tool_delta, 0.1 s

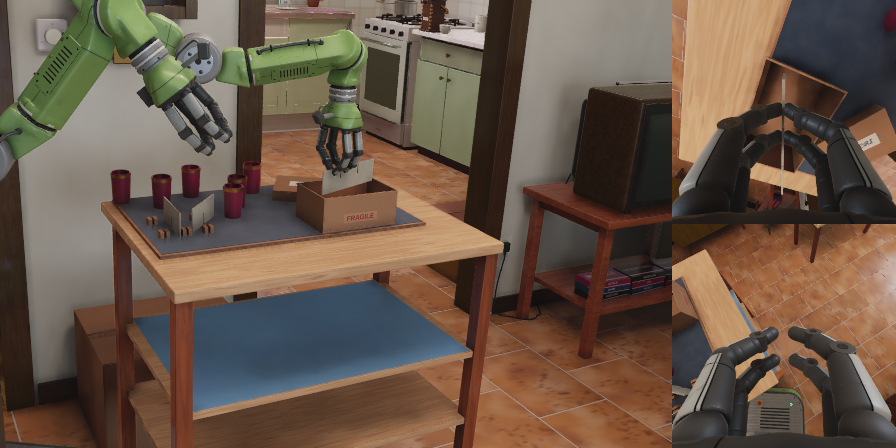R -179 320 1312, 64 77 2, -3 5 -100, 10, tips 18 -13 147, 18 13 146, -18 13 146, -18 -13 146. L 32 477 1754, 0 100 0, -77 0 64, 0, tips 18 5 145, 18 -7 146, -18 -7 145, -18 5 145. Base. Camera 618, 2 33 94, 100 -6 0

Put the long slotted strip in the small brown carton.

R500500500500500500501t500500499i500500500m500500501r500500501 L499504520500500512500t500478486i500534478m500533478r500469479 B500500500
